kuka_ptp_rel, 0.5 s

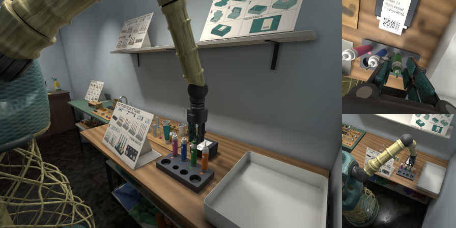R joints 136 35 -18 106 -27 -23 -8, 600 -589 979, 0 0 -100, -7 -100 0, 31. Torso joints 812. Base. Camera 7 -945 1335, 72 62 -32, 65 -76 -2

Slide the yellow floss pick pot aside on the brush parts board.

PTP_REL {A1 1.20, A2 -0.47, A3 -0.12, A4 0.02, A5 0.41, A6 -1.17, A7 0.13}
GRIP(31.3)
